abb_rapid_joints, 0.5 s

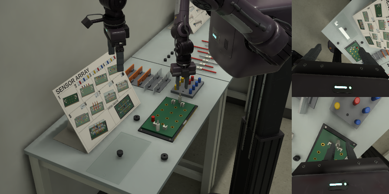R joints 18 99 -94 133 -17 -33 16, 120 -348 948, 0 0 -100, -99 12 0, 30. L joints 131 1 -117 74 -78 46 159, 512 -12 1336, 0 0 -100, 0 -100 0, 110. Torso joints 935. Base. Camera 764 1111 1967, -25 -79 -56, -95 30 0
T_ROB_R: MoveAbsJ [18.4,99.3,-94.1,132.5,-16.9,-32.6,15.7], vmax, fine, tool0;
T_ROB_R: g_MoveTo 30.5;
T_ROB_L: MoveAbsJ [130.9,0.5,-116.9,74.1,-77.9,46.2,158.6], vmax, fine, tool0;
T_ROB_L: g_MoveTo 110.0;
Set_torso [934.6];
Set_base [0.0,0.0,0.0];

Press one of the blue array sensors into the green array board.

T_ROB_R: MoveAbsJ [13.4,99.5,-106.6,124.2,3.3,-25.1,-11.0], vmax, fine, tool0;
T_ROB_L: MoveAbsJ [130.9,0.4,-117.1,73.9,-77.8,46.3,158.4], vmax, fine, tool0;
